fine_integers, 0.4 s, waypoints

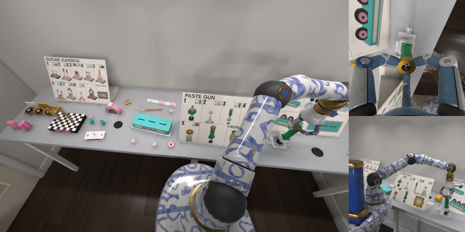R 335 -510 164, 0 1 -100, -85 52 0, 32, tips 0 -25 131, 20 11 132, -21 11 132. Base. Camera 14 144 779, 60 -6 -79, -11 -99 0
33535,-50964,16408,-15323,27337,90,3192,0,-2521,13137,1992,1145,13167,-2098,1100,13191,0,0,0

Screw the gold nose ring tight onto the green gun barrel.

33482,-50930,16177,-10680,29491,133,1693,0,-1455,12638,563,439,12314,-628,208,12298,-7,26,0
